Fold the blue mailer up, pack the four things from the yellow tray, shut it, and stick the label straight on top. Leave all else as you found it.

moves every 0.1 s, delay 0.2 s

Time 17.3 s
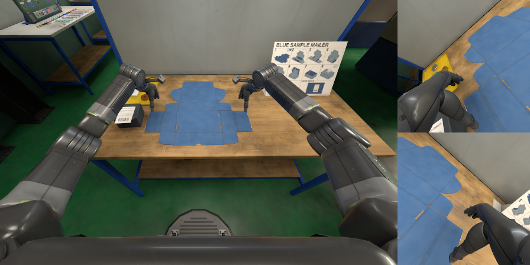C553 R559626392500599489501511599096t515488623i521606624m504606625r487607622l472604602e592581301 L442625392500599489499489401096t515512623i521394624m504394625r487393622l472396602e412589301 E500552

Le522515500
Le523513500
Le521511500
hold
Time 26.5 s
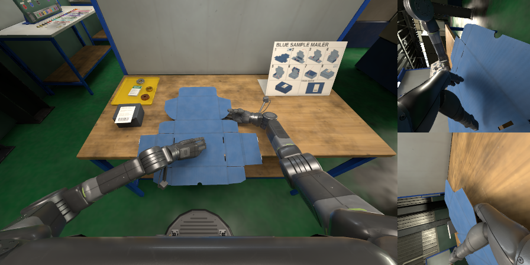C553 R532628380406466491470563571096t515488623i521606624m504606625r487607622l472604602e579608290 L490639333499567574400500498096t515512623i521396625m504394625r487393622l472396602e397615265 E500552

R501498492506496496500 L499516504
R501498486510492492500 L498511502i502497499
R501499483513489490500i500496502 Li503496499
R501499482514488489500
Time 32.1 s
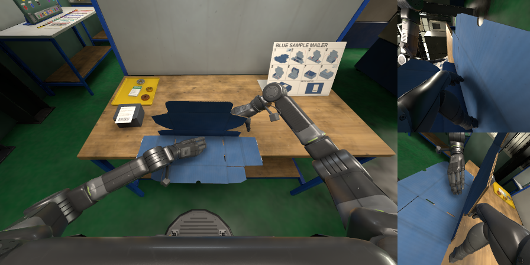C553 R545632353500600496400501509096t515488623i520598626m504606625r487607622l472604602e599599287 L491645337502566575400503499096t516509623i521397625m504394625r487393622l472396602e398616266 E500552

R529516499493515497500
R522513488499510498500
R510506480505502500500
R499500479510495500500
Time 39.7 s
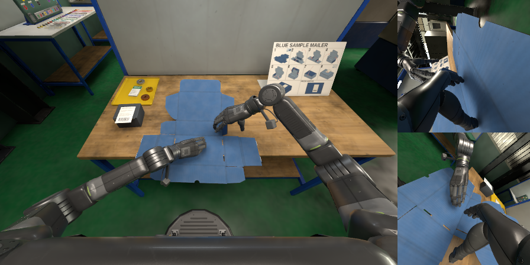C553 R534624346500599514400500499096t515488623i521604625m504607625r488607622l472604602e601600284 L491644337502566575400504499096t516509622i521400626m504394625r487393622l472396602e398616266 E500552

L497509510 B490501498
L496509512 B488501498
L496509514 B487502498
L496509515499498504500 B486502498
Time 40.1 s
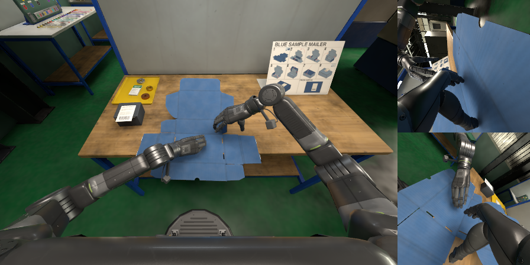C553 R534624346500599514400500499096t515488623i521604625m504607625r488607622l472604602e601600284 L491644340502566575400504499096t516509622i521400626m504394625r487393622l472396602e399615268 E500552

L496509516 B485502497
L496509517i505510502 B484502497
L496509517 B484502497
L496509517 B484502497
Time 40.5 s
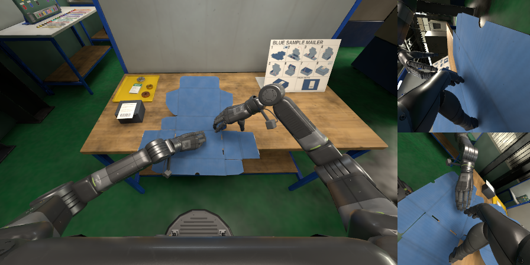C553 R534624346500599514400500499096t515488623i521604625m504607625r488607622l472604602e601600284 L491644346501566575400504498096t516509623i521401626m504394625r487393622l472396602e400614271 E500552

L496509517 B484502497
L496509516498499504500 B485502498
L495509515 B486501498
L495509514 B487501498
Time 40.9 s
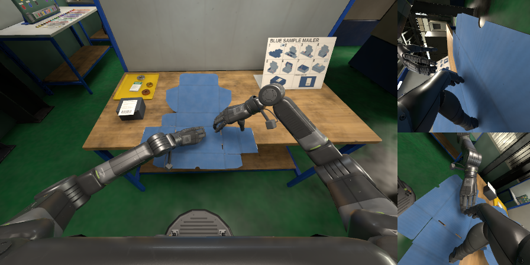C553 R534624346500599514400500499096t515488623i521604625m504607625r488607622l472604602e600600284 L491644352501566575400504498096t516509623i521401626m504394625r487393622l472396602e401613275 E500552

R500500501 L496509512499499504500 B488501498
L496509511 B490502498
L496509508t499502501 B492501498
L496509506498499504500t499503501 B494501499
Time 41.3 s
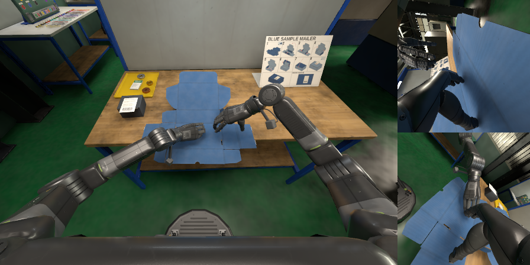C553 R534624346500599514400500499096t515488623i521604625m504607625r488607622l472604602e600600285 L490644358500566575400503497096t517508623i521401626m504394625r487393622l472396602e403611279 E500552

L496509504t499503500 B496500500
hold
hold
hold
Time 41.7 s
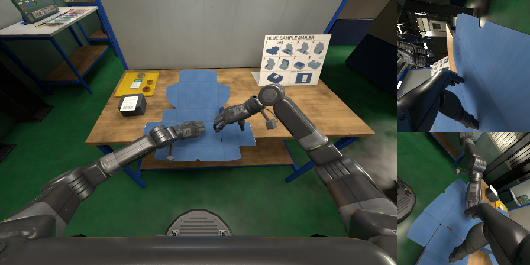C553 R534624346500599514400500499096t515488623i521604625m504607625r488607622l472604602e601600285 L490644361500566575400503497096t516512623i521401626m504394625r487393622l472396602e404611281 E500552

hold
hold
L500500500500500500500
hold
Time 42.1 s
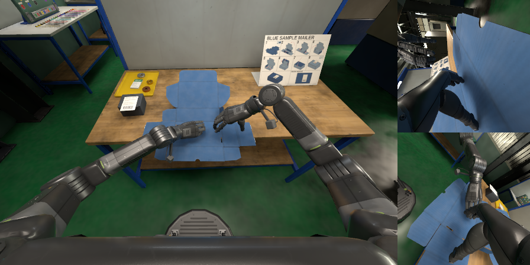C553 R534624346500599514400500499096t515488623i521604625m504607625r488607622l472604602e601600284 L490644361500566575400504497096t516512623i521401626m504394625r487393622l472396602e404611280 E500552

L499500500
hold
hold
hold
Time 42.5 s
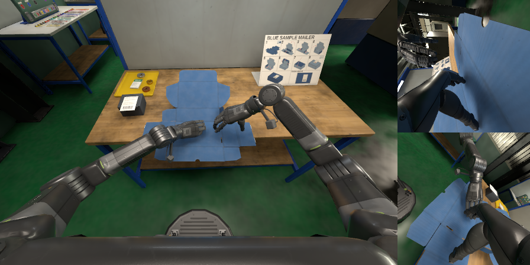C553 R534624346500599514400500499096t515488623i521604625m504607625r488607622l472604602e601600284 L491643361501566575400505497096t516512623i524405627m504394625r487393622l472396602e404611280 E500552

Li501505501
hold
Li500504501
Li500502500
Li500501500
Li499500500
Li499502501
Li498502500
Li499499499
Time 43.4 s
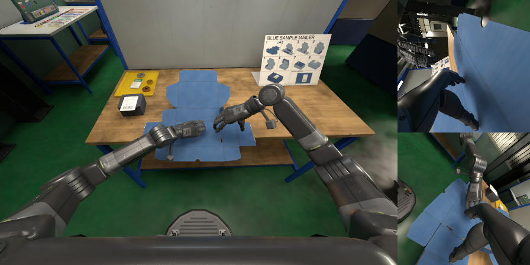C553 R534624346500599514400500499096t515488623i521604625m504607625r488607622l472604602e601600284 L491644361501566575400504497096t516512623i523404627m504394625r487393622l472396602e404610280 E500552

R499501497501501501500t500503501i500497501m500496500r500497500l500498501 L499501499499500501500i499498499
R496505490506505504500t500505501i500495501m500495500r500495500l500497502 L500499500497500501500i499499500
R492510481511509507500m500495500 L501498500494500501500
R490513476514512509500t500505501m500495500r500496500 L503497501493500500500
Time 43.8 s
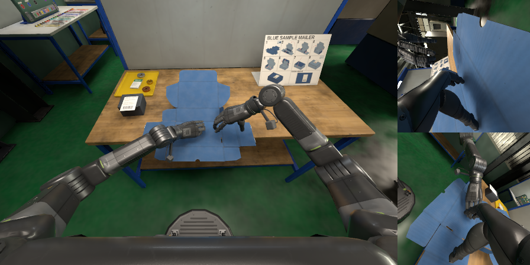C553 R533624345499599515400499500096t515489623i521603625m504605625r488605622l472603603e601600284 L490644361500567574400504497096t516512623i520403626m504394625r487393622l472396602e404610280 E500552

R490513474514512509500r500497500l500497501 L503497501493501500500i501498499
R490513475514512509500t500502500 L503497501493501500500i501494498
R489513476514512509500t500503500i501507498 L502496502492501501500i501492498
R488514476514512509500t500509501i500504499m500498500 L502497502492500500500
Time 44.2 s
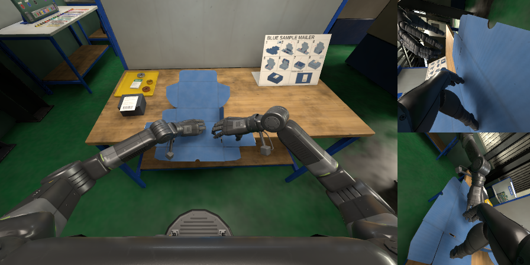C553 R530629338493595530401488512088t515494625i520595627m504599625r488600622l472601604e607607269 L491644361500573569400503497096t515512623i520403626m504394625r487393622l472396602e404608284 E500552

R488514476514511509500t500499500i500504498m499500500 L501497502493501500500i500497499
R487514475515511510500m500501500 L501498501493501500500
R488514476515512510500m500501500 L502496501492501500500
R488514476514512509500 L502497501492500500500
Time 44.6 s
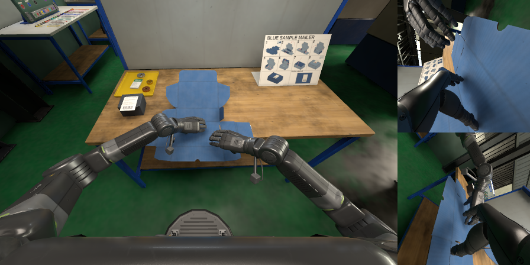C553 R525634329487585551408471525084t515498625i520596627m504598625r488599622l472599605e608615250 L492644362501580560400502498096t515512623i521396625m504394625r487393622l472396602e405604288 E500552

R488515477514512508500i501504498 L502497502492500500500
R488515477514512509500i501505498 L501498502493500501500
R488516477514512509500t500506501m500498500 L502497502493501500500
R489515477514512509500t500513502i500502500m500496501 L502497502493501500500
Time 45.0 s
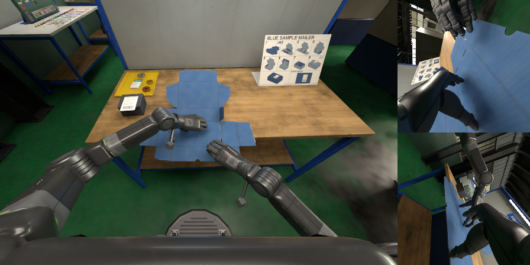C553 R520639321487572569417454532087t515495625i521595627m504599625r488599622l472599605e598624226 L493643362501586551400502498096t515512623i521398626m504394625r487393622l472396602e407602292 E500552

R488515477514512509500t500518501i500499500m500495500 L502497502492501500500
R488516478514512508500t500495499i500505498m500502500 L502498503492500501500
R488517479514512508500t500490499i500504499m500503500 L502498503492501500500
R489520481513511508500t500487499i500502499 L502500503492501500500
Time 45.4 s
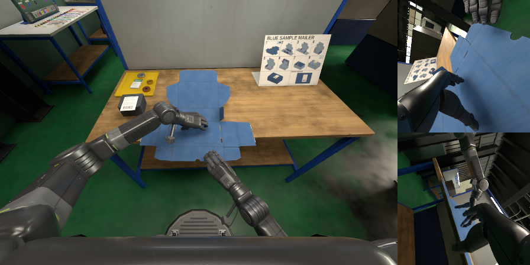C553 R516645313491556582429439534071t515509626i521596627m504595626r488599622l472599605e581626202 L494642363501590543400501499096t515512623i521398626m504394625r487393622l472396602e410599295 E500552

R490524485512510507500t500495499m500501500 L502502503492501500500
R493533491509507506500 L503506502492500501500
R496539499505505504500 L503509503493500500500
R499541509502502502500 L502511503493500500500
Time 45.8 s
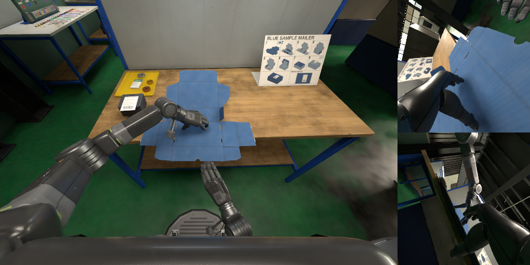C553 R512653306499541591440427532087t515496625i521598626m504598626r488599622l472599605e565624191 L495643363501595532400501500096t515512623i521398626m504394625r487393622l472396602e414598298 E500552

R500535520 L502510502494501500500
R500520532 L501509501i501494498
R500503538498500500500
R501487526491500500500 Li502493498
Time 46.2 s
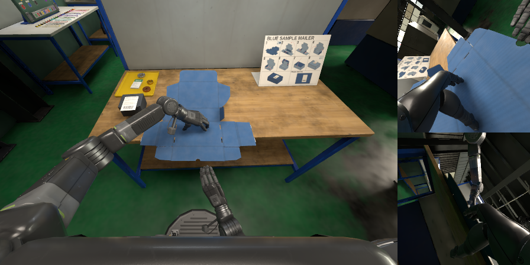C553 R512668310501537593443424531088t515495625i521598626m504598626r488599622l472599605e560628198 L496645364502597525400502501096t515512623i520399626m504394625r487393622l472396602e418598300 E500552

R501479509485500500500 Li502493497
R501473497481500500500l500503499 Lt500499500i503494498
R501471497480500500500 Li503495498
R501471499479499499500l499502499
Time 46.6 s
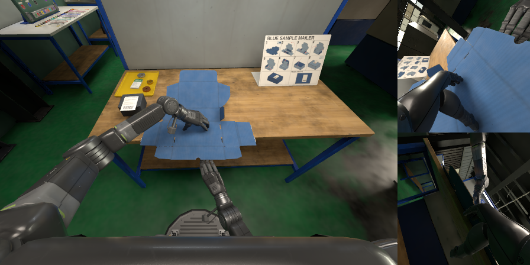C553 R512664318501549587443429541088t515495625i521598626m504598626r488599622l473598605e559630202 L496645364502597524400502501096t515513622i520394624m503394625r487393622l472396602e418598300 E500552

R502472503479498498500l499500500 L499509500499500502500t501497501i501500500
R503474506480496497500r499501500l499500500 Lm502499500
R504475508480495497500l498502499 Li502500500
R504476509480494496500r499501499l498501500e500514531 Lt501500500
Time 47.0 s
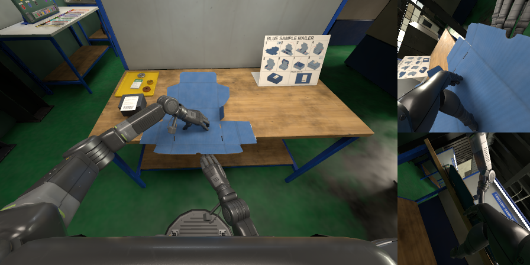C553 R512654317500570571441443557088t515495625i521598626m504598626r488598622l473598605e555628197 L496644365502597525400502500096t514514622i521392623m503394625r487393622l472396602e418597301 E500552

R505477511480494496500e508517544 Lt501502499i502501501m502499501
R506479513481493495500r499501499e520517556 Lt501503499i502502501
R506481515482491495500l497503498e528514567 Lm503499501
R507484516482490496500r500501500l497504498e533509573 Li501503501
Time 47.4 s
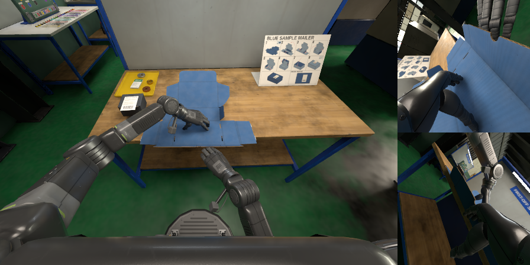C553 R513646318499586550434462565088t515495625i521598626m504598626r487599621l474596607e555632207 L496645365502597525400502500096t514514621i521391623m503394625r487393622l472396602e418597301 E500552

R508486517482489496500r501500500e534502576 Li501503501
R509486519482489496500l495507496e531495576 Lt501501499i501504501
R509487517486491496500l494509496e521492560
R510496507497498499500l494509495
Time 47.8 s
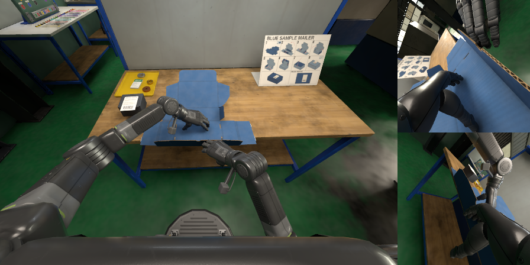C553 R516641322499596528423481561088t515495625i521598626m504598626r487599621l475593608e567636232 L496645364502597525400502500096t514515621i522392623m503394625r487393622l472396602e418598300 E500552

R511506495509506503500l493509495 Lt501501500i500504502
R513512487515510504500l494506497 Li499505502
R515514485517511504500l494505497 Lt501500500m503499500
R517514487516509503500 Lm503499500
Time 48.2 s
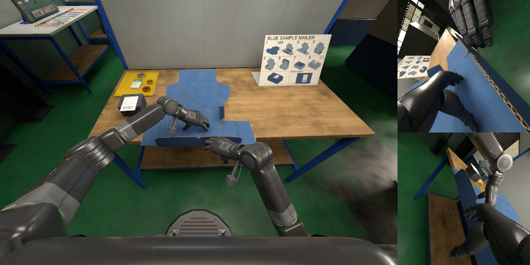C553 R519640323499597525422484560088t515495625i521598626m504598626r488599621l474598605e573635240 L496645364503597525400503500096t515516621i522393623m504394625r487393622l472396602e418598299 E500552

R520516488513507502500 Lt501500500
R529517489508501499500 Lt501501500
R538520489503495497500
R546522490498489494500l498504498
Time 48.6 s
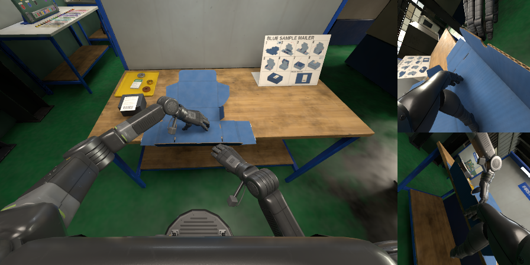C553 R526646318500589546431467564088t515495625i521598626m504598626r488599621l470600605e577632217 L496645364503597525400503500096t515516620i521394624m504393625r487393622l472396602e418598300 E500552

R546522491495488494500l500502498
R531514495496492495500l502499500e544473508 Li500505501m502500500
Rl503497501e517489503 Lt500500499
R500500500l502500500
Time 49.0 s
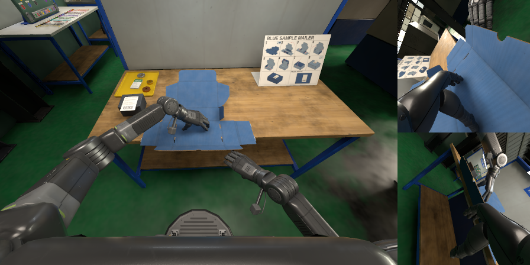C553 R543654313500590544421473555088t515495625i521598626m504598626r488599621l469602604e599620214 L496645364502597525400502500096t515517620i521394624m504393625r487393622l472396602e418598300 E500552

Rl501500501 Li501506502
Rl501499501 Lt500500501i501506502
L498507499i501508503
Lt500499501i501510503m501501501
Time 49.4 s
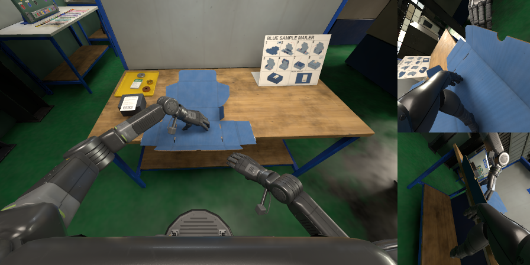C553 R545655313501590544420474554088t515495625i521598626m504598626r488599621l472601604e604617214 L496645364503597524400503501096t515517620i521394624m505393625r487393622l472396602e418598300 E500552

R501498503501499500500
R509494513505497499500 Lt500499500i501510503
R517489523507494498500 Li501510503
R517483527503490496500e532478536 Li501511502
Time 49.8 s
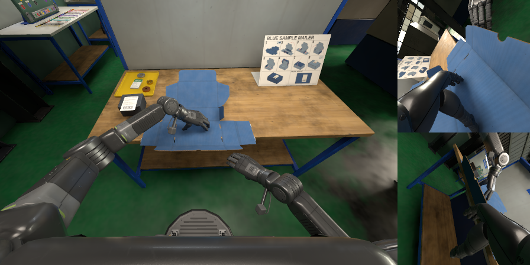C553 R545655313501590544420474553088t515495625i521598626m504598626r488599621l472599605e604617215 L496645364503597524400503501096t515517620i521395624m505394625r487393622l472396602e418598300 E500552

R512479524496487494500 Lt500498501
R507478522492485492500 Lt500496503m500499500
R504479520491484492500r499500501 Li502510503
R500481519492483492500 Lt500496502i502511503m499500500
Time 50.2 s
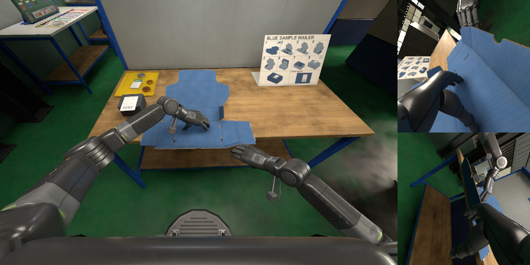C553 R550648323499589546411478541088t515495625i521598626m504598626r488599621l473599605e615610227 L496645364503597524400503501096t515516621i520397624m505394626r487393622l472396602e417598300 E500552

R498481518492483493500l499501500 Li502512503
R495481518491483493500 Lt501495502
R493480519490483494500
R488477522488484495500 Lt501495502
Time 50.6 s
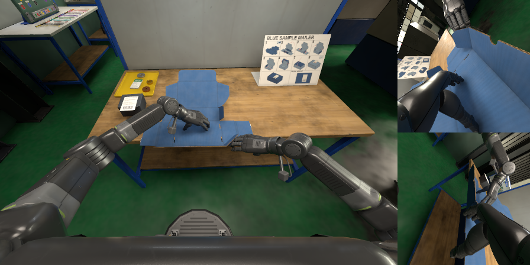C553 R551641329500593536403492521088t515495625i521598626m504598626r488599622l472599605e620603246 L496645364503597524400503501096t515515622i520397625m505394626r487393622l472396602e418598300 E500552

R483476524486487497500
R474479523485492498500 Lt501495502
R467485520485495499500
R463496509486498499500 Lt501495501
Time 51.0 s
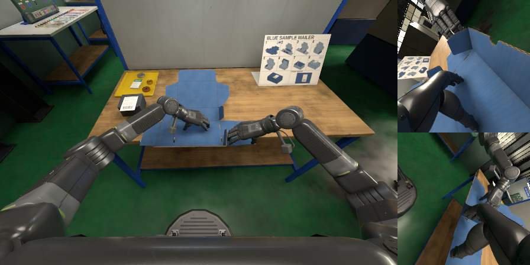C553 R547633337499598520400499502087t515495625i521598626m504597626r487599622l472598606e614602265 L496645364503597524400503501096t515514623i521397625m504394626r487393622l472396602e417598300 E500552

R465506498487500499500m500502499
R471516487488503499500i500502499
R480516486489504500500i500503499 Lt502494502
R494501494493503500500
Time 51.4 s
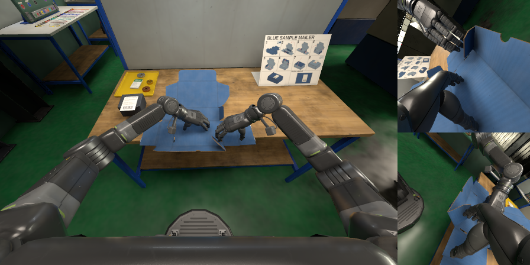C553 R534633339500600501400500499087t515495625i521596626m504599625r487599622l472598606e602603281 L496645364503597524400503501096t514513622i521397625m504394626r487393622l472396602e418598300 E500552

R504483505i500503499m500499500
R506481508
R503491504i501501500
hold
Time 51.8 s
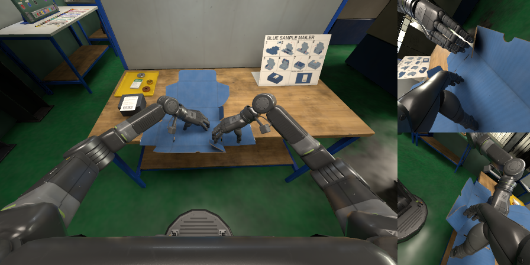C553 R532632337500600493400500503088t515495625i521599625m504599625r487599622l472598606e599604283 L496645364503597524400503501096t515512623i521398625m504394626r487393622l472396602e418598300 E500552

hold
hold
Ri500499500
Lt503495502
hold
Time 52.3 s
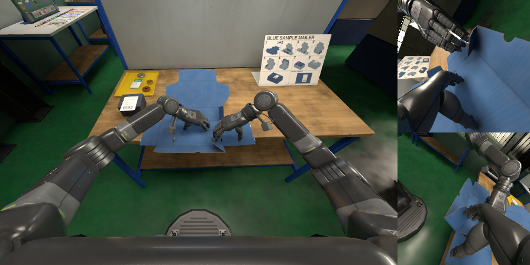C553 R532631338500600493400500503088t515495625i521600625m504598625r487599622l472598606e599603284 L496645364503597524400503501096t515512623i521398625m504394626r487393622l472396602e418598300 E500552

Li501511503
Lt502496501
hold
Li502510502
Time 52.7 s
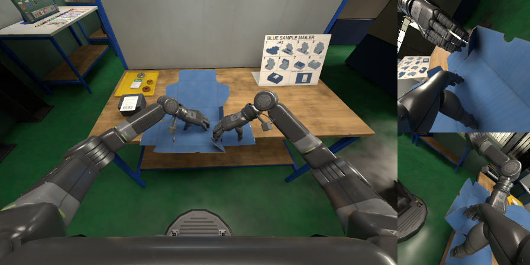C553 R532631338500600493400500503088t515495625i521599625m504598625r487599622l472598606e599603284 L496645364503597524400503501096t515511623i521398626m504394626r487393622l472396602e418598300 E500552

Li502509501
Li502508501
hold
Li501511503
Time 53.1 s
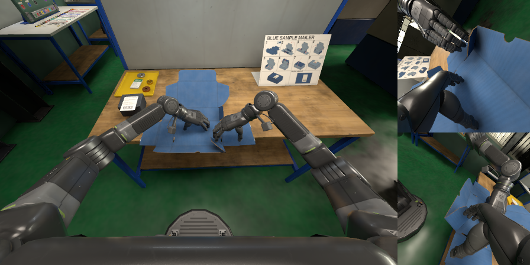C553 R532631338500600493400500503088t515495625i521599625m504598625r487599622l472598606e599603284 L496645364503597524400503501096t515512623i521399626m504394626r487393622l472396602e418598300 E500552

Li501512503
Lt502497501i501513503
Li501510502
hold
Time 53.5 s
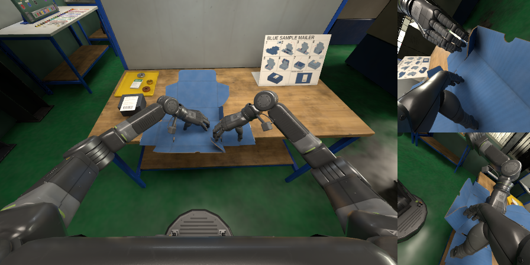C553 R532631338500600493400500503088t515495625i521599625m504598625r487599622l472598606e599603284 L496645364503597524400503501096t515512623i521399626m504394626r487393622l472396602e418598300 E500552

Lt502496501
R500498499t500501500i500497501m500497501l500498501
R502482501501499500500t500507500i500492500m500492500r500494500l500493503
R506462504502498500500t500511500i500488500m500487500r500489500l500489503 Lt502496500
R507453510504497500500t500511500i500490500m500488500r500489499l500489502 Li500510502
R505459514503496500500t500510500i500489500m500488500r500489499l500489501
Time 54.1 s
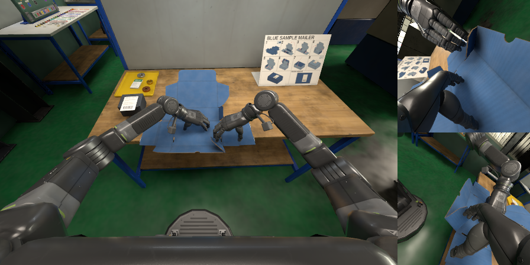C553 R533629337500600493400500502083t515497625i521595626m504595625r487598622l472596607e599602284 L496645364503597524400503501096t515512623i521399626m504394626r487393622l472396602e418598300 E500552

R502474521503496500500t500510500i500489500m500488500r500488500l500488500 Lt503496501
R499487528503497500500t500510500i500489500m500488500r500488500l500488500
R497498533503497500500t500510500i500490500m500495500r500488500l500495500
R496501534503497500500t500510500i500494500m500495500r500495500l500497500
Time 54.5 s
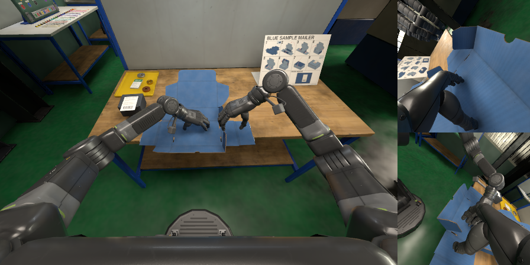C553 R535614343500600498400500497054t515511625i521580626m504579625r487583621l473580609e599595290 L496645364503597524400502501096t515511622i521400626m504394626r487393622l472396602e418597300 E500552

R496501534503497500500t500501500i500498500m500499500r500495500 Lt502496501i501509502
R496501534503498500500t500509498i500493498m500494499
R496501534503498500500t500502500i500499500m500498500
R496501534503497500500t500509498i500495499
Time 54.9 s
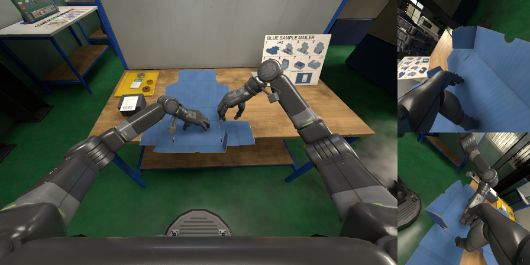C553 R534613354500600501400500494035t515521625i521571626m504572625r487573621l473574609e592591297 L496644364503597524400502501096t516511622i521400626m504394626r487393622l472396602e418597300 E500552

R497501535503497500500t500499501i500502501
R497501533503497500500
R498501523
R498500511502499500500
